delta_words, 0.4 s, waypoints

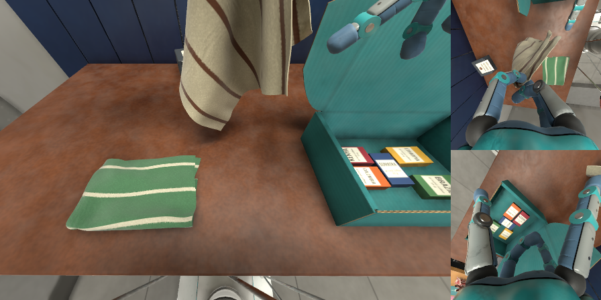R 190 54 145, 1 100 1, 4 -1 100, 93, tips 0 -77 122, 96 0 109, 0 30 123, 16 0 92. L 24 -93 229, 3 98 20, 66 13 -74, 64, tips 0 -19 97, 8 0 120, 0 -97 107, -6 0 119. Base. Head 0 52. Camera 287, 0 79 62, 100 0 0

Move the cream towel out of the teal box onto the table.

R left 1 away 1 tipaway 0 close 1t500500500i501500499m500499500r500500500 L away 1 tipaway 0 close 1t500500499i493500497m500499499r508500495 B499499508
